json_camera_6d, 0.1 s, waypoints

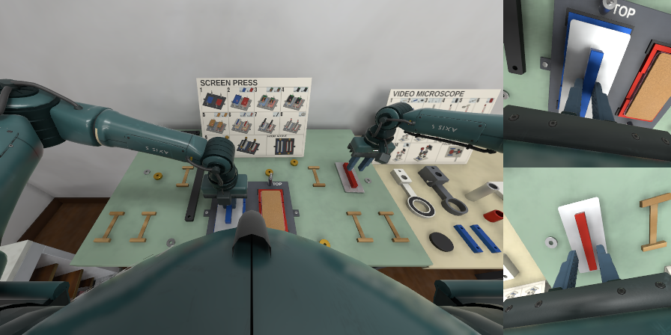R 374 -1 602, 0 64 77, -100 -4 3, 30. L -67 110 504, 0 64 77, 100 0 0, 16. Base. Head 0 50. Camera 523, 0 -64 -77
{"right": {"position": [0.374, -0.001, 0.602], "rotation": [-0.047, 0.766, -0.641, -0.999, -0.036, 0.029], "gripper": 0.030}, "left": {"position": [-0.067, 0.110, 0.504], "rotation": [0.002, -0.767, 0.642, 1.000, 0.001, -0.002], "gripper": 0.016}, "base": [0.000, 0.000, 0.000], "head": [0.000, 0.874]}

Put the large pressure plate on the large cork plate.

{"right": {"position": [0.372, 0.019, 0.626], "rotation": [-0.047, 0.766, -0.642, -0.999, -0.036, 0.030], "gripper": 0.030}, "left": {"position": [-0.067, 0.116, 0.513], "rotation": [0.004, -0.767, 0.641, 1.000, 0.001, -0.004], "gripper": 0.010}, "base": [0.000, 0.000, 0.000], "head": [-0.017, 0.863]}
